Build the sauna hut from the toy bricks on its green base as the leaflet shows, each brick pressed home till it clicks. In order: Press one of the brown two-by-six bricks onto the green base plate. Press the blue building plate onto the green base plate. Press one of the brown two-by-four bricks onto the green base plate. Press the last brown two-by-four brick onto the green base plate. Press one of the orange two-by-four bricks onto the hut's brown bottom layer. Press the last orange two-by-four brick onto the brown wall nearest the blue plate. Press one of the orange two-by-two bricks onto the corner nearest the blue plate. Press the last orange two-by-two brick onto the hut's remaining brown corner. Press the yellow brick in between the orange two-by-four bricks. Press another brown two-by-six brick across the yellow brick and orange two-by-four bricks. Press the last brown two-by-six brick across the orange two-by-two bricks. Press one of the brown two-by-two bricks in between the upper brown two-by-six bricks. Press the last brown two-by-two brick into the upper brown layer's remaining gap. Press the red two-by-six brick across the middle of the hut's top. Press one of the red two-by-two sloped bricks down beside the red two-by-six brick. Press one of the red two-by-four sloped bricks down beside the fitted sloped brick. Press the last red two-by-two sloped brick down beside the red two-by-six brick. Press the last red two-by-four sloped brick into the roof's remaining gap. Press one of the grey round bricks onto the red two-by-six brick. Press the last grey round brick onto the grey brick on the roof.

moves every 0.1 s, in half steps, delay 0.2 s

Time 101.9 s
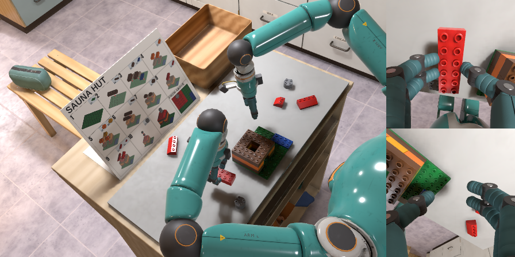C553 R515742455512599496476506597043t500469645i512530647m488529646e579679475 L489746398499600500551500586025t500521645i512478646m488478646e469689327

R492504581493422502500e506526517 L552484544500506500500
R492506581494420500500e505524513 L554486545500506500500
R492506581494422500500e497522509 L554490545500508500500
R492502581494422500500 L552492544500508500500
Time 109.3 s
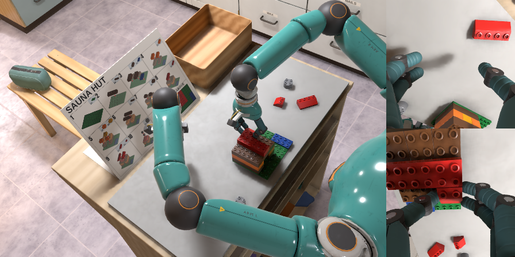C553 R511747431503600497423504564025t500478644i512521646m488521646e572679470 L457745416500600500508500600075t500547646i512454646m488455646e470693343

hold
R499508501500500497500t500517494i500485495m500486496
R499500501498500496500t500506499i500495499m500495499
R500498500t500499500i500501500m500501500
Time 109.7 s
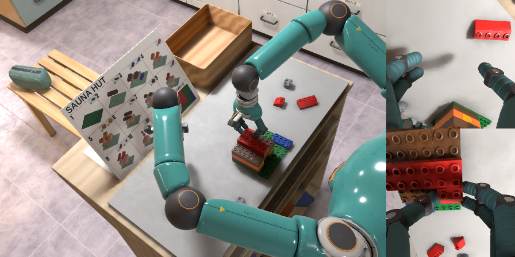C553 R511747431503600497423504564025t500478644i512521646m488521646e572679470 L457746416500600500508500600075t500547646i512454646m488455646e470693343

R500496500t500498500i500502500m500502500
R500486500t500498500i500503500m500503500
R500474503500502500500t500497500i500503500m500504500
R509466514500514500500
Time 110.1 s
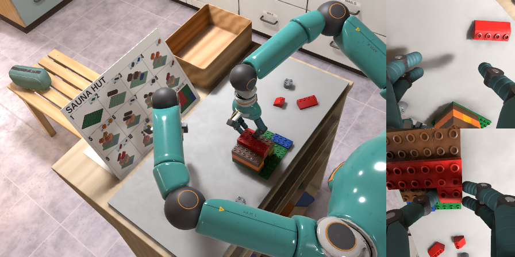C553 R511746431504600497423505564030t500475644i512523647m488523646e572679470 L457746416500600500508500600075t500547646i512454646m488455646e470693343

R522466529500530500500t500497500i500505500m500504500
R538484550500548503500t500497501m500503500
R550508569500564503500t500497501e572492543
R556520575499572501500i500502500e579498545
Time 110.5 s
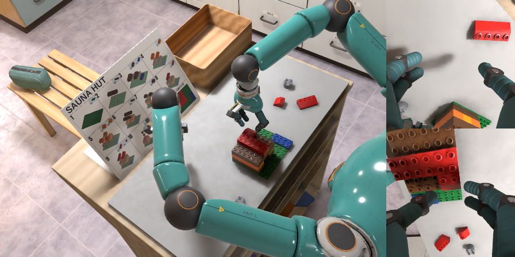C553 R514739436503600496435505576038t500472645i512527647m488528647e579676474 L457746416500600500508500600075t500547646i512454646m488455646e470693343

R557524576496576502500t500498500m500501500e585500542
R557526576496576502500
R557526576496574499500
R556536575494572497500
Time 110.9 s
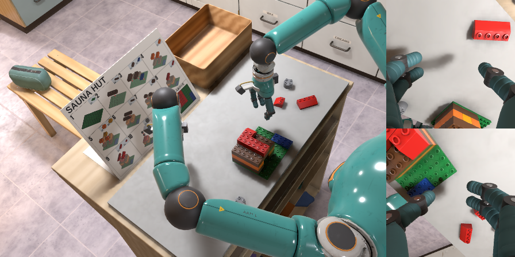C553 R526743452499600493485507599042t500470645i512530647m488529647e598676483 L457745416500600500508500600075t500547646i512454646m488455646e470693343

R551544571496568499500
R540542554496554499500
R526534533497536500500e533508506
R513520518499518499500e514504502
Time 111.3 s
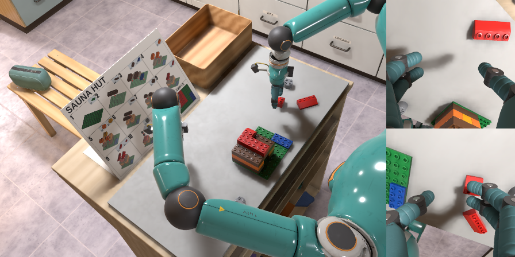C553 R538752468495599490537511592043t500469645i512530647m488530647e613681489 L457746416500600500508500600075t500547646i512454646m488455646e470693343

Re504502501
hold
hold
R500514506500498500500
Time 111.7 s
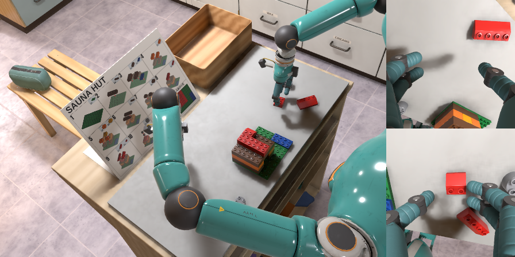C553 R541755472494599490548512587043t500469645i512530647m488530647e615681489 L457746416500600500508500600075t500547646i512454646m488455646e470693343

R497528511i500499500
R499530510500498500500t500504499i500496499m500497499
R500524503t500503500i500496500m500497500
R501516499t500504500i500495500m500496500
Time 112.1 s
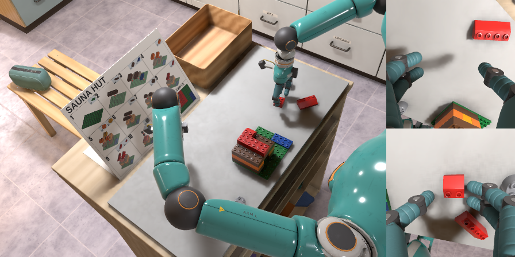C553 R541759473495599490547512588043t500469645i512529647m488530647e614683490 L457746416500600500508500600075t500547646i512454646m488455646e470693343

R499508499t500504501i500496501m500496501
Rt500504500i500495500m500496500
R500502500t500504500i500495500m500495500
Rt500505500i500494500m500495500
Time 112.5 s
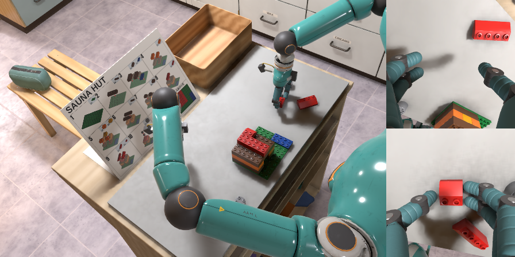C553 R541762473495599490546512588033t500474645i512524647m488525647e614684490 L457746416500600500508500600075t500547646i512454646m488455646e470693343

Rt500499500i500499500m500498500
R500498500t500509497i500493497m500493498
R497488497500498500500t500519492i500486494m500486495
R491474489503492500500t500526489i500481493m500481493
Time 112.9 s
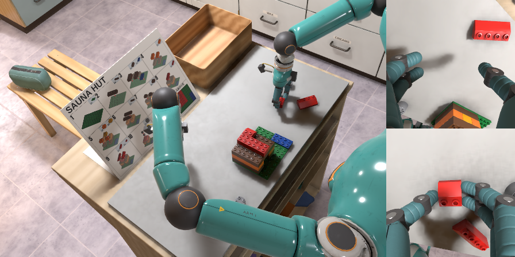C553 R541762473495599490547512588028t500476645i512521647m488522647e614684490 L457746416500600500508500600075t500547646i512454646m488455646e470693343

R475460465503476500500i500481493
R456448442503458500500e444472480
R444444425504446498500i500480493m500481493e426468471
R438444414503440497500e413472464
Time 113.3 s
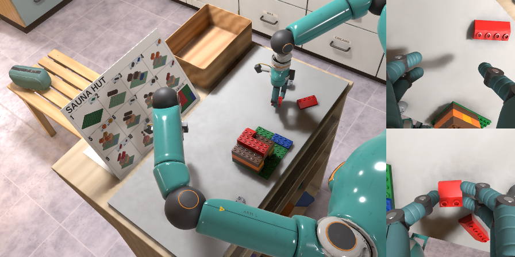C553 R535754466496600491530510595025t500478644i512521646m488521646e608680488 L457746416500600500508500600075t500547646i512454646m488455646e470693343

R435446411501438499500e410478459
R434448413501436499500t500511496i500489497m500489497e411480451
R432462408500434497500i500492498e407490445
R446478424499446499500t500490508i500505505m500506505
